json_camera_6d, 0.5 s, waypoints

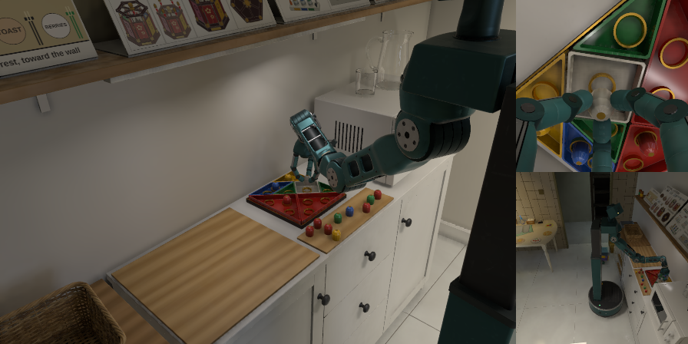R 172 17 1449, 4 88 47, -35 45 -82, 20, tips 0 -19 152, 15 9 152, -16 9 153. Base. Camera 1568, -4 -88 -47
{"arm": {"position": [0.172, 0.017, 1.449], "rotation": [0.935, 0.132, -0.329, -0.352, 0.454, -0.818], "gripper": 0.020, "thumb": [0.000, -0.019, 0.152], "index": [0.015, 0.009, 0.152], "middle": [-0.016, 0.009, 0.153]}, "base": [0.000, 0.000, 0.000]}

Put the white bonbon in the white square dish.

{"arm": {"position": [0.173, 0.033, 1.457], "rotation": [0.935, 0.135, -0.329, -0.354, 0.455, -0.817], "gripper": 0.005, "thumb": [0.000, -0.011, 0.149], "index": [0.005, 0.003, 0.147], "middle": [-0.005, 0.003, 0.147]}, "base": [0.000, 0.000, 0.000]}
